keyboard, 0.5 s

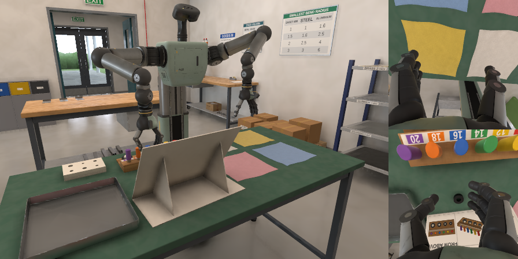R -211 403 1038, 3 100 1, 86 -3 51, 59, tips 0 -39 144, 23 38 147, 0 38 147, -23 38 147. L 311 342 1433, 0 100 0, -86 0 -51, 126, tips 0 76 145, 23 -74 147, 0 -74 147, -23 -74 147. Base. Camera 537, 0 30 95, 100 0 0

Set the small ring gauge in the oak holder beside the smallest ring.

R> d50 f31 s52 x3 thumb 0 1 1 ring 0 -1 0
